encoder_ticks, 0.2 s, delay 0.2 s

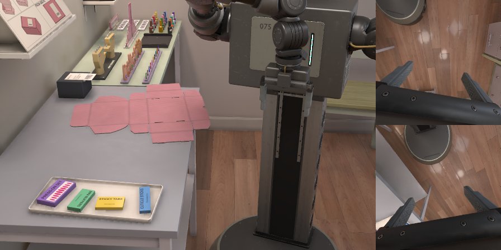R joints 121 -8 -91 119 -69 23 -138, 312 49 232, 0 0 -100, 0 100 0, 110. L joints -8 126 1 120 -64 26 129, 359 521 244, 0 0 -100, 0 100 0, 110. Torso joints 681. Base. Camera 1556 302 798, -82 -36 -44, -39 92 -2
3426,1953,1007,3405,1268,2315,476,110,1957,3476,2057,3411,1322,2342,3513,110,681,0,0,2048

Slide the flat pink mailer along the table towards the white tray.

3425,1953,1008,3409,1268,2314,478,110,1956,3477,2059,3412,1323,2342,3515,110,681,0,0,1987
